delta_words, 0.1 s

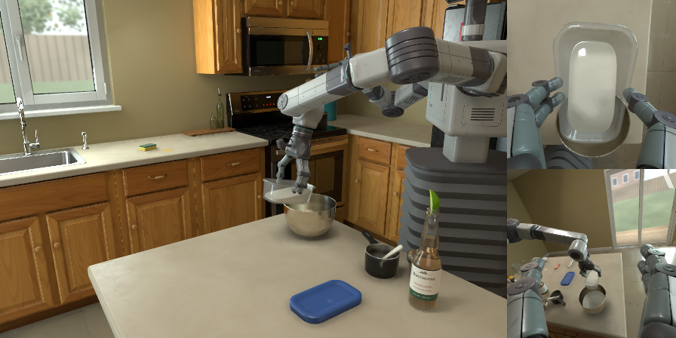R 292 36 1444, -67 8 -74, -72 17 67, 126, tips 0 -75 146, 12 74 147, -12 74 147. L 103 370 1138, -26 96 -15, -49 0 87, 81, tips 0 53 145, 12 -46 146, -12 -45 147. Camera 553, 0 27 96, 100 2 0

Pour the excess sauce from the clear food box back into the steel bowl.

R right 0 tipaway 0 L left 14 near 26 tipaway 1 tipright 2 close 15t500485500i500510500m500511500
